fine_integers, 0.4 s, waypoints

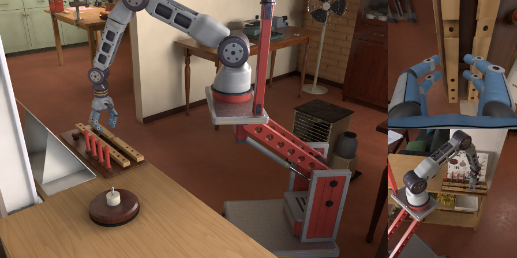R 788 -112 806, 0 0 -100, 80 59 0, 43, tips 18 -29 146, 18 30 147, -18 30 147, -18 -30 146. Base. Camera 471 1413 1548, -6 -89 -45, -100 6 1
78843,-11192,80562,-14111,-28002,-13,4326,1847,-2921,14631,1842,3005,14670,-1842,3001,14667,-1842,-2988,14642,0,0,0

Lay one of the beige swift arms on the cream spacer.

78822,-11255,77255,-14122,-28021,6,4312,1842,-2921,14636,1842,2891,14668,-1842,2871,14658,-1842,-2997,14636,-15,16,-4
